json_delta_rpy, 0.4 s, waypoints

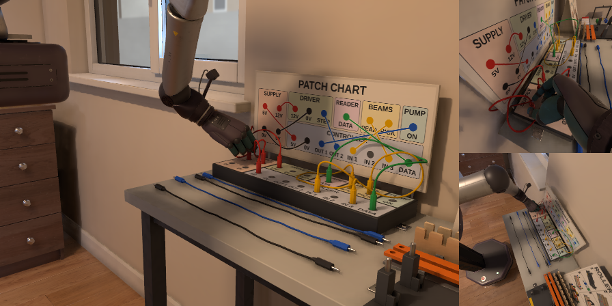R 660 85 66, 67 9 -74, 9 -100 -4, 7, tips 15 31 124, 15 62 125, 6 43 72, -10 41 63, -22 40 56. Base. Camera -98 -701 332, 64 73 -25, 75 -66 1

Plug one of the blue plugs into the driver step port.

{"arm": {"position": {"x": -48.0, "y": 1.0, "z": 74.2}, "rotation": {"roll": 0.2, "pitch": 2.8, "yaw": 18.7}, "grip": 0.08, "thumb": {"thumb_x": -0.1, "thumb_y": 0.3, "thumb_z": 0.0}, "index": {"index_x": 0.0, "index_y": 1.0, "index_z": 0.0}, "middle": {"middle_x": 0.0, "middle_y": 0.0, "middle_z": 2.0}, "ring": {"ring_x": 0.0, "ring_y": -1.1, "ring_z": 3.4}, "little": {"little_x": -0.1, "little_y": -0.2, "little_z": 3.1}}, "base": {"forward": -0.1, "left": -0.1, "turn_left": 0.0}}
